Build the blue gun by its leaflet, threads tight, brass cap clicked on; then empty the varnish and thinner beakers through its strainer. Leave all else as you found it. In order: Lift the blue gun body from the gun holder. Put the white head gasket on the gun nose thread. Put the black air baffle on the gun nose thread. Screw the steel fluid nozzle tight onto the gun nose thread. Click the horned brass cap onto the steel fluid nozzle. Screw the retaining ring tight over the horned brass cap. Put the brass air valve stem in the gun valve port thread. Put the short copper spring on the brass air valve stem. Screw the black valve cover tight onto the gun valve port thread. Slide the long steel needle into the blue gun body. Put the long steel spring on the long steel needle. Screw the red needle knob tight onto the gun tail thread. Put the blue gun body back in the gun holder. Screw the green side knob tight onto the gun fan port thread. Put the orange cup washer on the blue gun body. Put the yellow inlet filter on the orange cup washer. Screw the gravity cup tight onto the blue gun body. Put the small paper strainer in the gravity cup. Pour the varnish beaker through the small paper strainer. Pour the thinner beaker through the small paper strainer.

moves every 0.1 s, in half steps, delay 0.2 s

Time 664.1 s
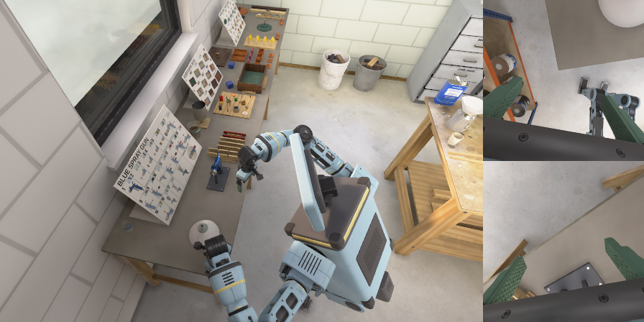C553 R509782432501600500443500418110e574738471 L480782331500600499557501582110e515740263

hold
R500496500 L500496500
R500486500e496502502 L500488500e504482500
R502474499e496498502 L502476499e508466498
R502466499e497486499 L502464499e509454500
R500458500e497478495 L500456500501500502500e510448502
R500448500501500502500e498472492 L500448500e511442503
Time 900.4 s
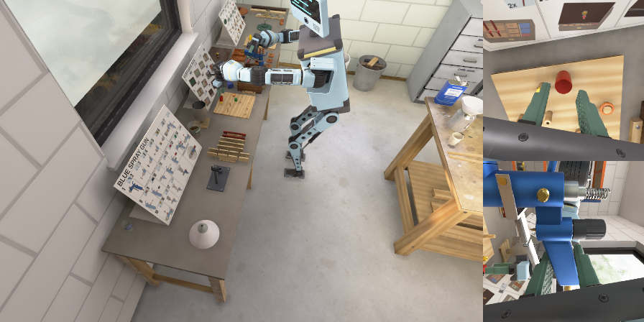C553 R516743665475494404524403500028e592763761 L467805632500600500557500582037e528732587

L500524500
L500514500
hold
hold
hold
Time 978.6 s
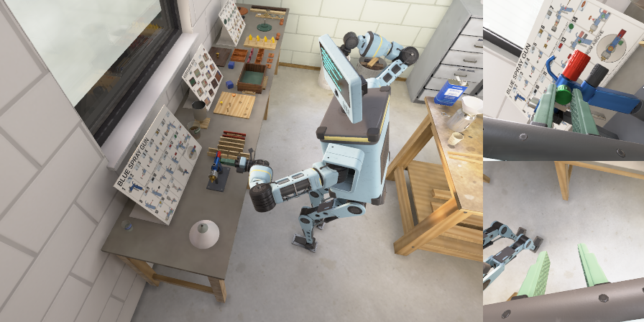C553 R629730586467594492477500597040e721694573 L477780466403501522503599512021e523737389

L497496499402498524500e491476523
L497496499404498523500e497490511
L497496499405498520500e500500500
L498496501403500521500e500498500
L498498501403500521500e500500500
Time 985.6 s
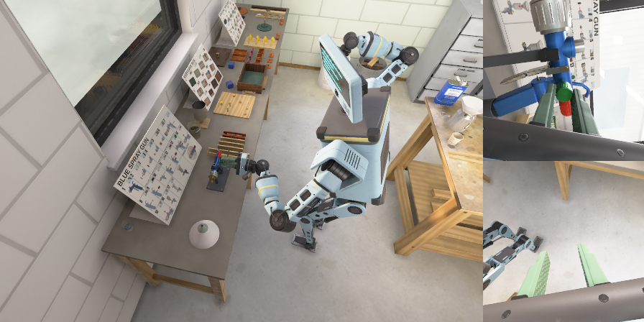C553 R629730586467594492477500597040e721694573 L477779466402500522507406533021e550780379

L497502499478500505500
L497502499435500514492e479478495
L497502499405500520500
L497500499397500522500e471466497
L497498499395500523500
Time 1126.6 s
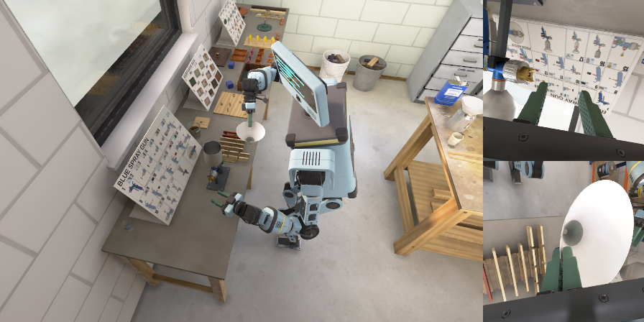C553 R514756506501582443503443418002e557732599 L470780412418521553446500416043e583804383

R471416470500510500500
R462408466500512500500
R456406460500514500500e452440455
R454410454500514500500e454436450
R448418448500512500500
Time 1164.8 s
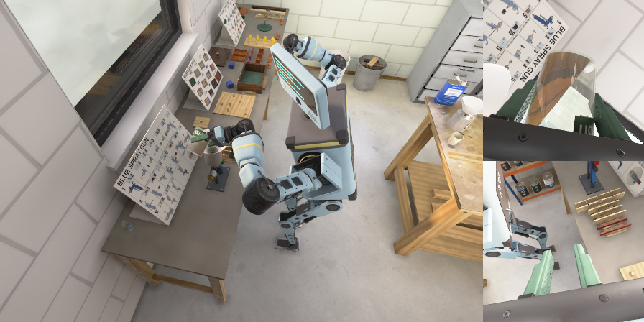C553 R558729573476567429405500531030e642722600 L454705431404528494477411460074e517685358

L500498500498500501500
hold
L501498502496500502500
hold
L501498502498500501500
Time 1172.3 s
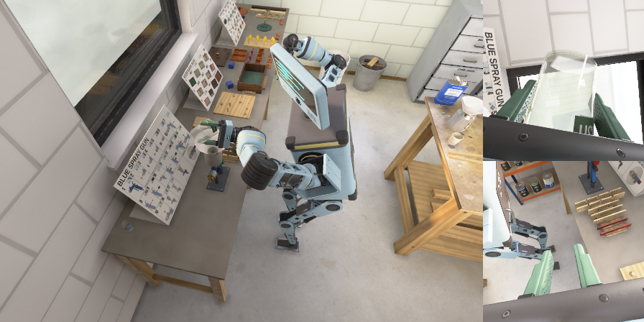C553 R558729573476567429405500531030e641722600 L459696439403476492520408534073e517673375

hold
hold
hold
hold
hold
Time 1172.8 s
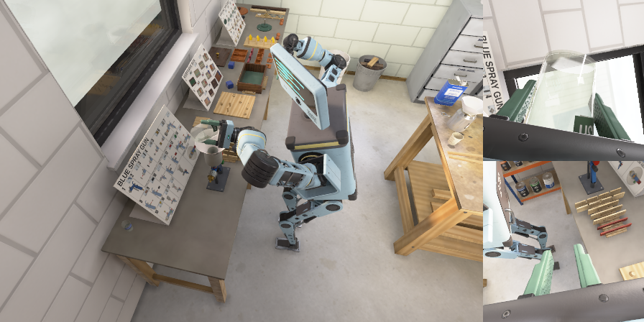C553 R558728573476567429405500531030e641722600 L459695440404474493521409536073e517672375

hold
hold
hold
hold
hold
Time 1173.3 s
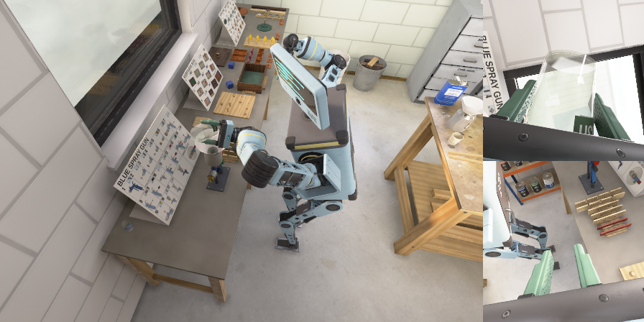C553 R558728573476567429405500531030e641722600 L459695440404474493521409536073e517672375

hold
hold
hold
hold
hold
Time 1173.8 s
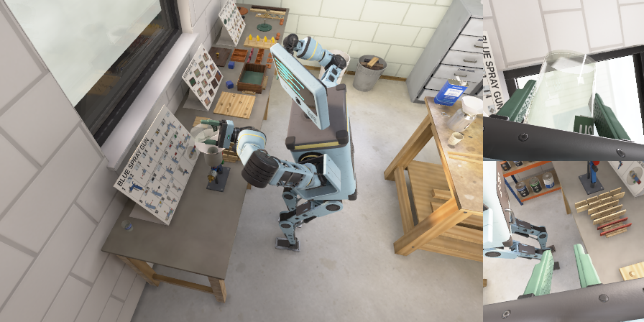C553 R558728573476567429405500531030e641722600 L459695440404475493521409536073e517672375

hold
L498504496507500496500
L494508489520500490500
L493512486527500483500
L492514484531500482500
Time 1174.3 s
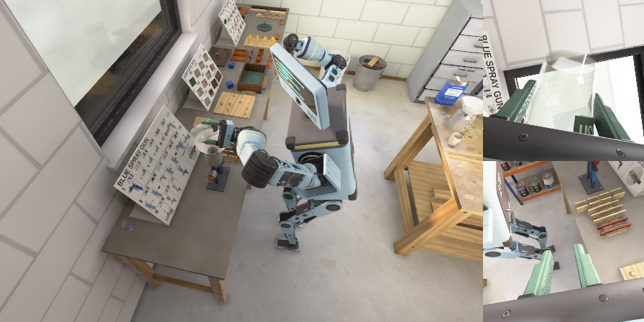C553 R558728573476567429405500531030e641722600 L459696439403477492519408533073e516674374

L491518487531500482500
L491520487530500484500
L494518488530502484500
L494516488529502483500
L494512488531500482500
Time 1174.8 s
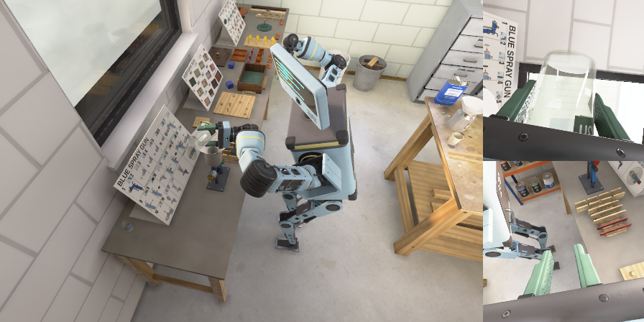C553 R558729573476567429405500531030e641722600 L457701435401496488503400505073e515679367

L494510489531500482500
L494510492529500483500
L495510491530500484500
L496510493532500483500
L496510493531502482500
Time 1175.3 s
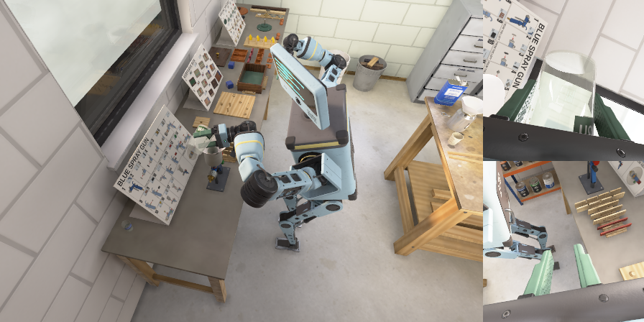C553 R558728573476567429405500531030e641722600 L455704432402518490485405473073e516684361

L497510495529502483500
L499510498530500484500
L500512500529500483500
L499512503529500483500e507510483
L500510500532500483500e509512482
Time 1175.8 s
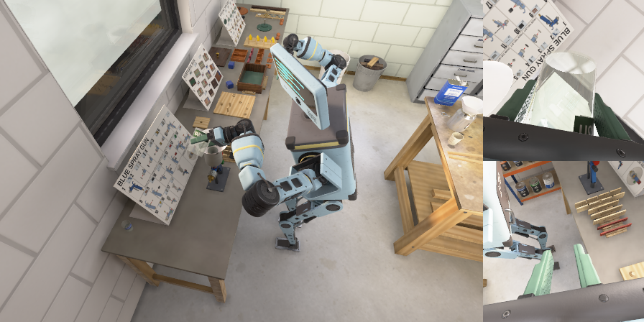C553 R558728573476567429405500531030e641722600 L455706431406534497472418450073e517688355

L500508500532500483500e508514480
L497510495529502483500
L496510493529502483500
L495512491531500482500
L494508492532500483500
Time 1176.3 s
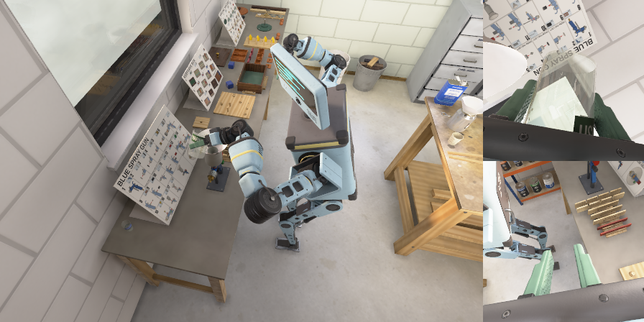C553 R558728573476567429405500531030e641722600 L454710430414550511458444428073e520693350

L493508490530500484500
L494510488529500483500
L494516488529500483500
L494522488530502484500
L491524487532500483500
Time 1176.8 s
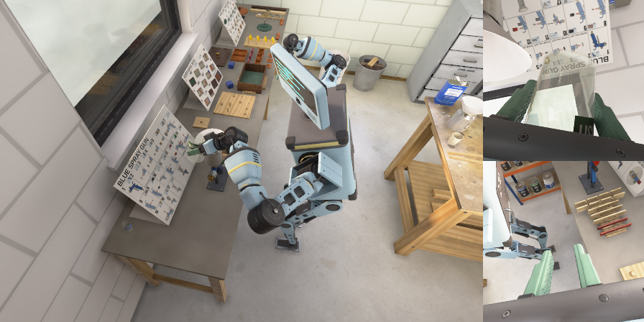C553 R558728573476567429405500531030e642722600 L453712428422558525452471417073e523699344

L491524487531500482500
L494518489522500486500
L497508495511500494500
L499502498
hold
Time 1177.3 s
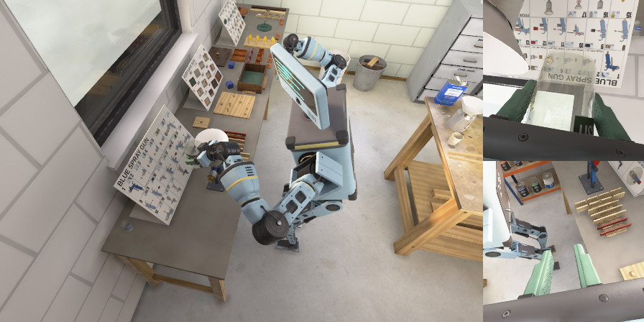C553 R558728573476567429405500531030e642722600 L451718424431560539450500413073e526706339

hold
hold
hold
hold
hold
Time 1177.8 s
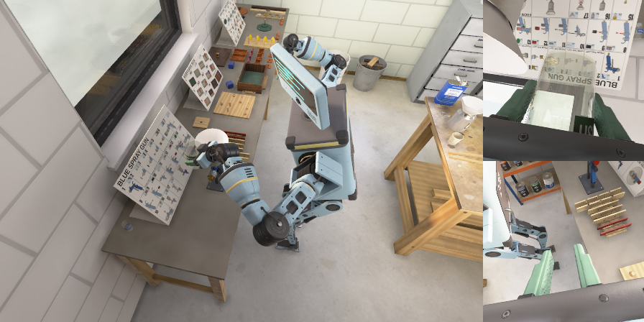C553 R558728573476567429405500531030e642722600 L451718424431560540450500413073e526706338

hold
hold
hold
hold
hold
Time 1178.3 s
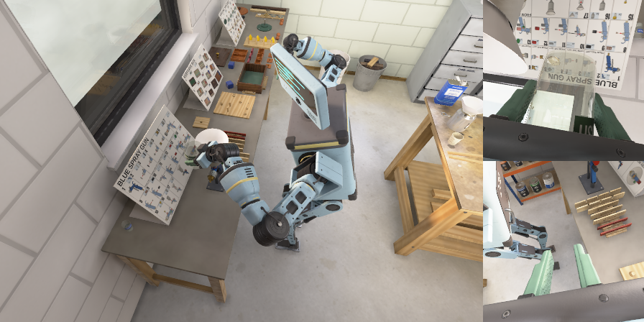C553 R558728573476567429405500531030e641722600 L451718424431560540450500413073e526706338

hold
hold
hold
hold
hold
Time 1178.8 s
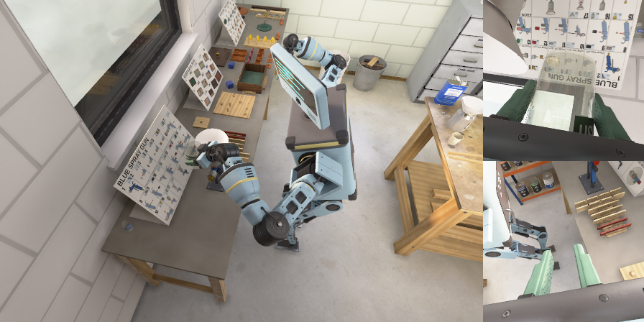C553 R558728573476567429405500531030e641722600 L451718424431560540450500413073e526706338

hold
hold
hold
hold
hold
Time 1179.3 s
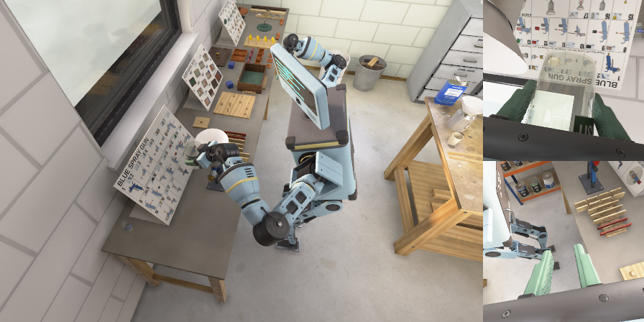C553 R558728573476567429405500531030e641722600 L451718424431560540450500413073e526706338

hold
L501478502
L503454501e498476510
L503436501e499468512
L502432499
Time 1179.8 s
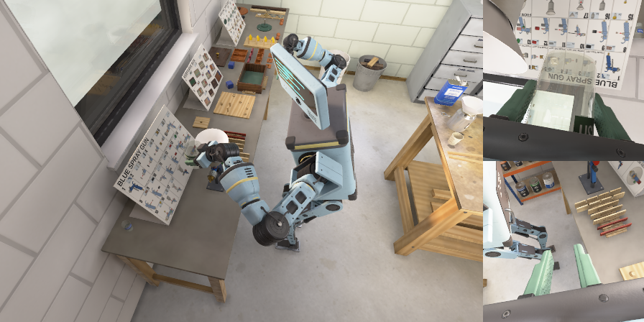C553 R558728573476567429405500531030e641722600 L451714425431560540450500413073e526704339

L500444500
L500462500
L500480500
hold
hold
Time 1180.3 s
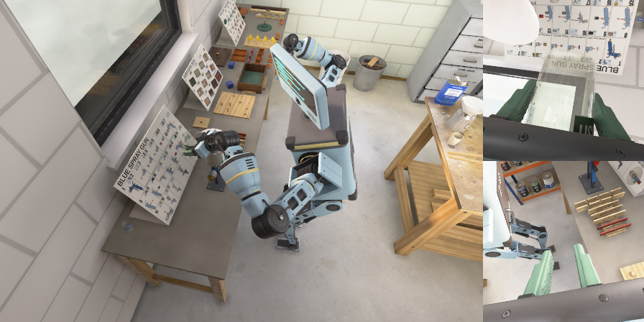C553 R558728573476567429405500531030e641723600 L451701425431560539450500413073e525699342

hold
hold
B500498500
B501495500
B502491500
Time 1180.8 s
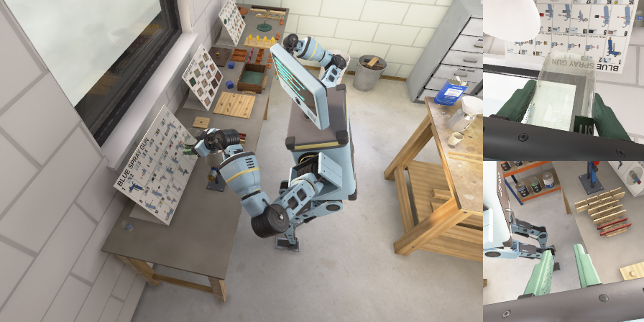C553 R558728573476567429405500531030e641723600 L451700425430560539450500413073e525699342

B503487500
B504483501
B505480501
B506477501
B507474500
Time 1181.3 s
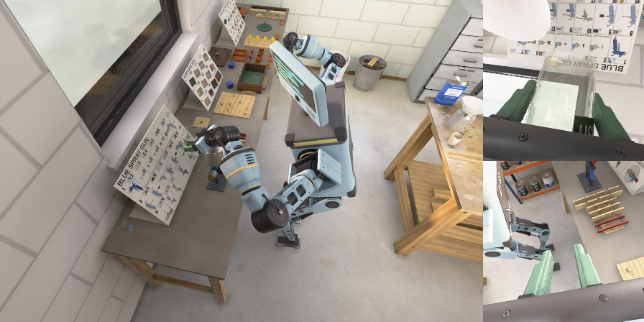C553 R558728580477567429405500531030e641723608 L451700431430560539451500413073e525699350

B507471500
B507469501
B508466501
B509464501
B509463501
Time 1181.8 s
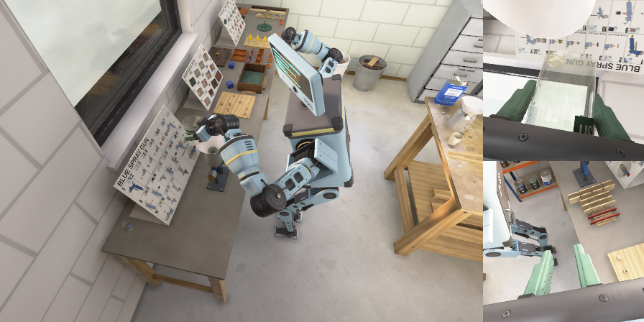C553 R557728596477567429405500531030e640723625 L450700447430560539451500413073e525699366

B509463501
B509462501
B509462501
B509462501
B509463501
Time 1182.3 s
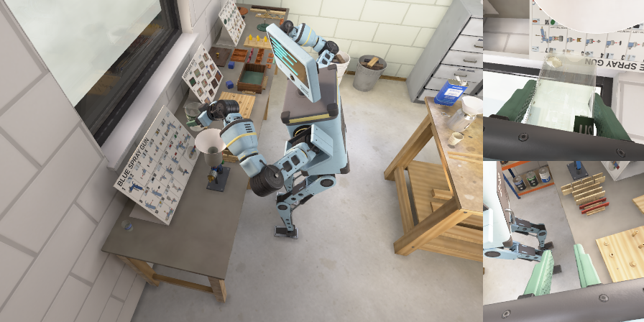C553 R556728617477567429405500531030e639723646 L450700467430560539451500413073e525699387

B509464501
B509465501
B508466501
B507469501
B507471501
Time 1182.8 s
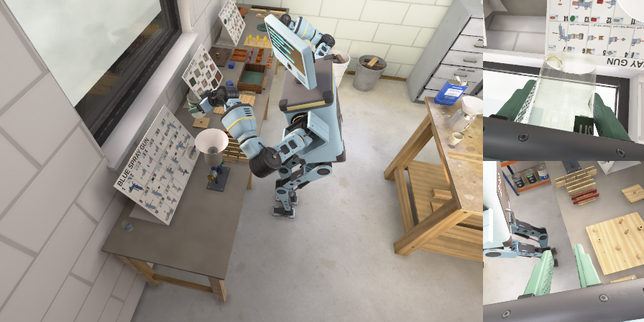C553 R555728637477567429405500530030e638723667 L449700487430560539452500413073e524699407

B507474500
B506477500
B504481501
B504484501
B503488500
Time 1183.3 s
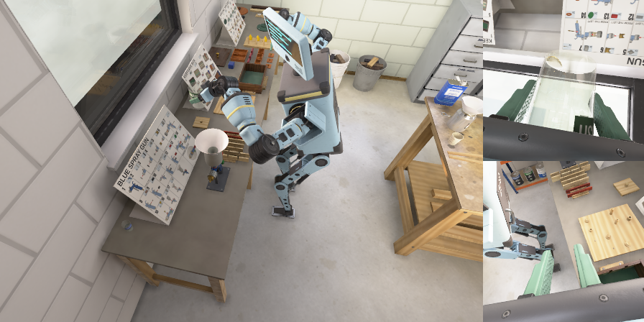C553 R554729653477567429405500530030e637723681 L448700503430560538452500412073e524699421

B502491500
hold
hold
hold
hold
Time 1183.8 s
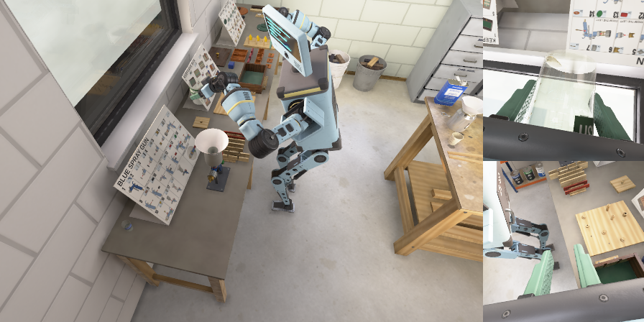C553 R554729657477567429405500530030e637723685 L449700507430560538452500412073e524699425

hold
hold
hold
hold
hold
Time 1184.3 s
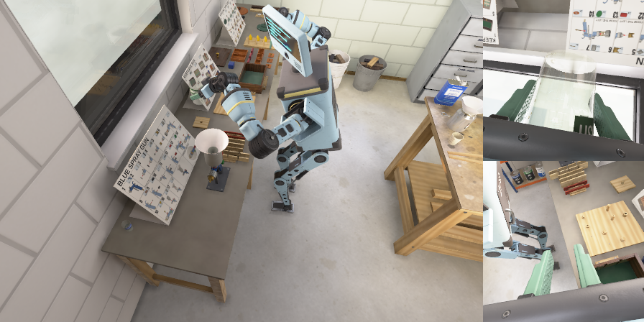C553 R554729657477567429405500530030e637723685 L449700507430560538452500412073e524699425

L484502526500490500500
L468506555500480500500
L456518575500472500500
L452532581500468500500
L455546578498466501500
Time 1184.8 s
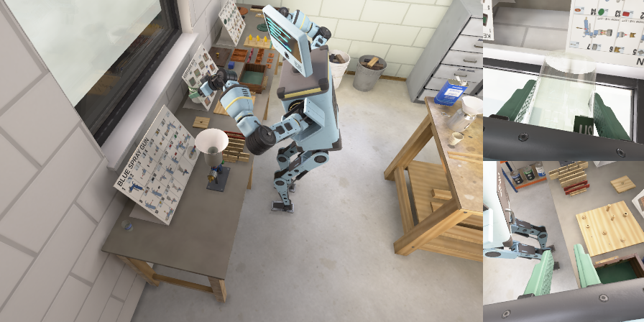C553 R554728657477567429405500530030e637723685 L443702516426560529463500407073e516694435

L457560570498466501500e448482595
L463574560501466502500e454494589
L468582551501466502500e458508583
L474592541500468500500e460520579
L478596532500468500500e464528578
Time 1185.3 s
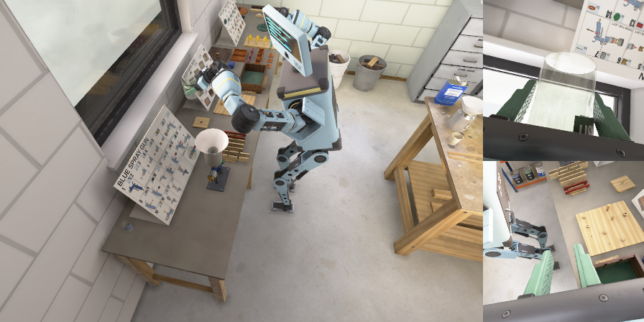C553 R554728657478567429405500530030e637722685 L432720534420560505494500400073e503691459

L485602523500466500500e467534576
L488602520500466500500
L491604514500468500500
L492606511500468500500
L494604510498468501500
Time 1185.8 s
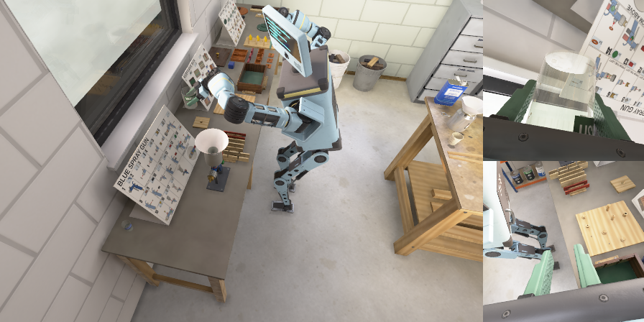C553 R554728657477567429405500530030e636723685 L428745541422561482522500403073e494701479

L496606509498468501500
L496606509501468502500
L496606509501468502500e500568574
L496604509500468500500
L497602508500468500500
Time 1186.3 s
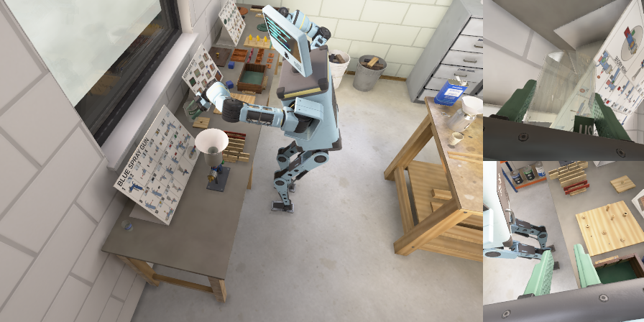C553 R554728657477567429405500530030e637723685 L426777543432560457554500416073e491719498

L499600507500470500500
L498586505500474500500
L500568504502484499500
L501552502501492502500
L500538500
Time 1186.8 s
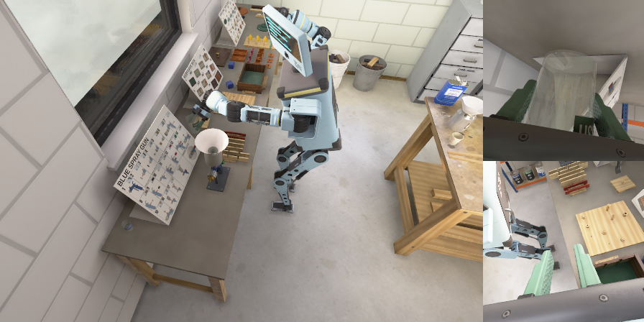C553 R554729657478567429405500530030e637722685 L426800545446560442573499432073e498740518

L500530500500500500500
L497520499
L498514501
L500508500
L500510500
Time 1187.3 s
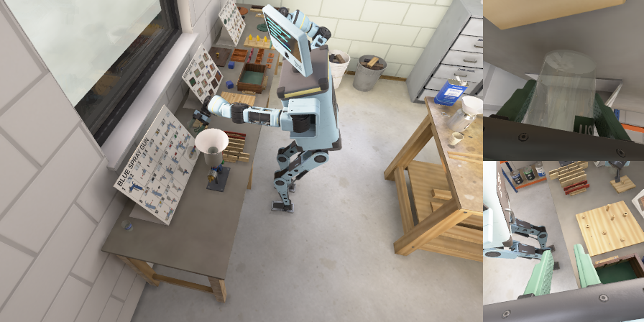C553 R554728657477567429405500530030e637722685 L426809545447560441574500433073e501746522

L500512500
L501510502
L500504500
hold
hold
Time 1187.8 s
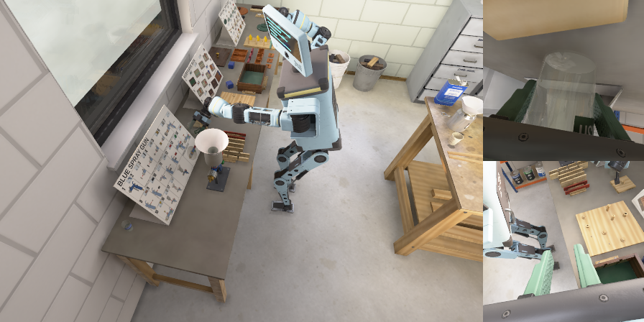C553 R554728657477567429405500530030e637722685 L426811545446560440574500433073e502748524

hold
hold
hold
hold
hold
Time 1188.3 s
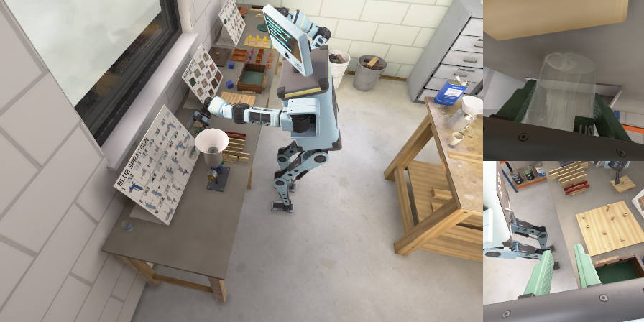C553 R554729657477567429405500530030e637722685 L426811545446560440574500433073e502748524

hold
hold
hold
hold
hold
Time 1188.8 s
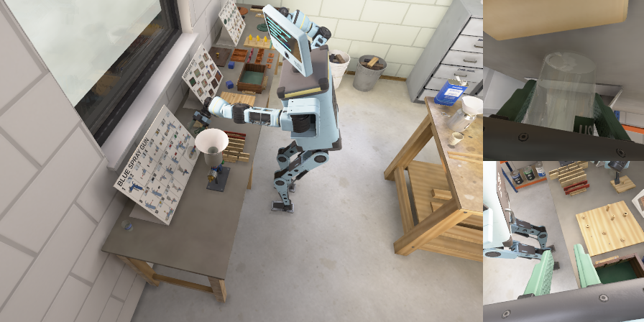C553 R554728657477567429405500530030e637722685 L426811545446560440574500433073e502748524

L500504500502500499536
hold
L500502500500500500500
hold
hold
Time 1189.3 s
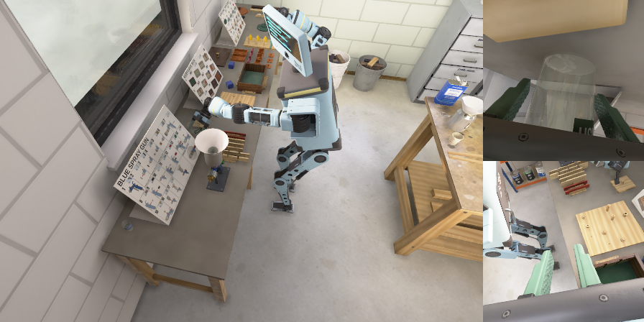C553 R554729657477567429405500530030e637722685 L426811545447560441574500433103e502748523

hold
L505496506
L521488523
L534482539
L539480545
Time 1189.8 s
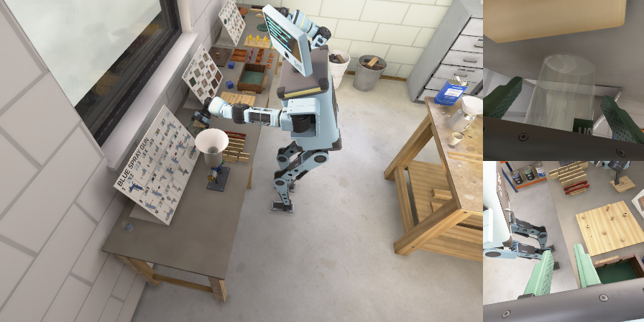C553 R554728657477567429405500530030e637722685 L427811546447560441574500433109e502747524

L538476543499504498500e497476508
L533464537503512496500e481458485
L525446526503520494500
L516426514503528494500
L512416505505532493500
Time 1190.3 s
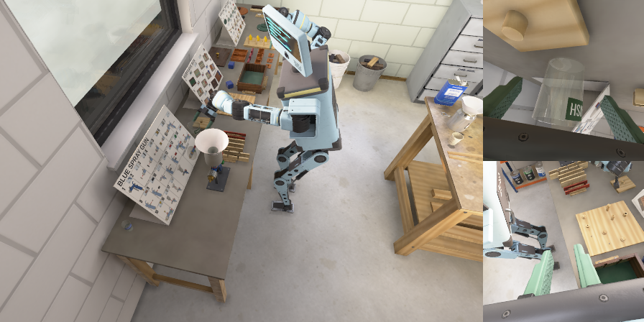C553 R554728657477567429405500530030e637722685 L437803557444562445570500428109e498738521

L507408501505534493500
L504406498503536494500
L500406496502536495500e487426432
L500408496503534496500e494430433
L499408494504534498500e500436435
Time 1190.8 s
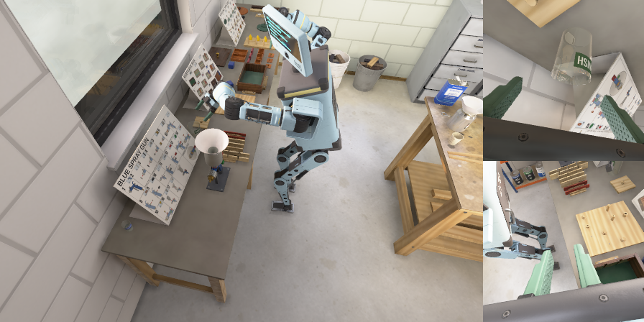C553 R554729657477567429405500530030e637722685 L439779558433567467543500410109e492718501

L498406492504536498500
L499408489502536499500
L500408487501536502500
L501408481502536504500
L503412476502536504500
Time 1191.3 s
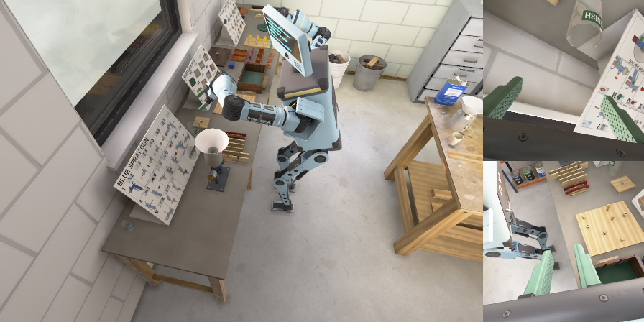C553 R554728657477567429405500530030e637723685 L439753556427568493511502401109e493703482

L501414468503534505500
L501418459501534506500e530474415
L503426449502536508500e535484407
L505434441503536510500e540498400
L506448429503534510500
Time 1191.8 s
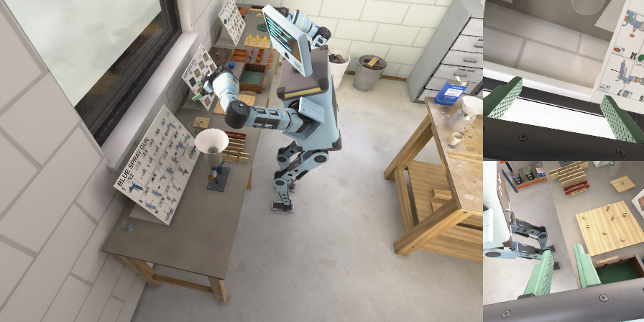C553 R554728657477567429405500530030e637723685 L440727546425563522474502403109e500696459

L504460426503532510500
L504474430503528510500
L503488444502522508500
L501494463501516506500
L501498479499508503500
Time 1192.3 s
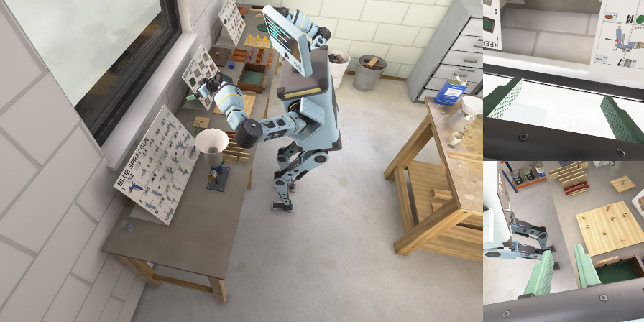C553 R554728657477567429405500530030e637723685 L441718529428556542450501413109e512702435

hold
hold
L500500500500500500500
B500501500
B500503500
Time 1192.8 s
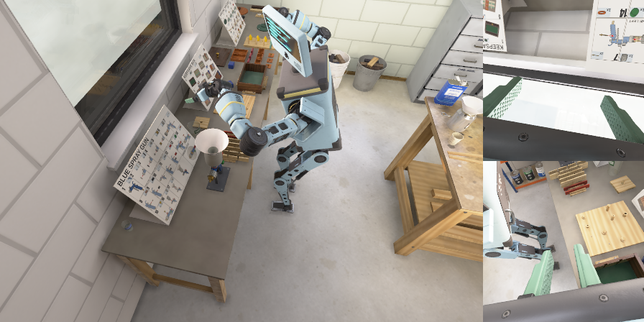C553 R554728657477567429405500530030e637723685 L441717525430555546445500416109e514703432

B500505499
B499508499
B499510498
B499512498
B499514498
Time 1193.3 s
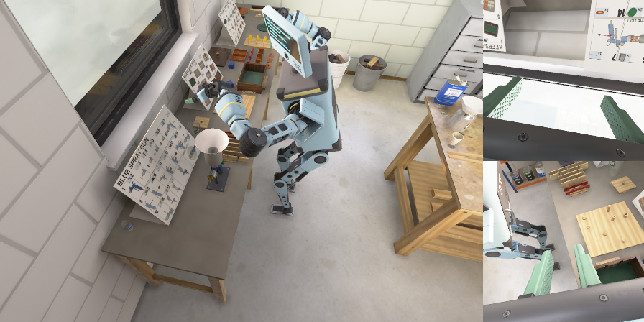C553 R554729655477567429405500530030e637723681 L441717523430555546445500416109e513703429

B499517498
B499519497
B499520496
B499522496
B499524497
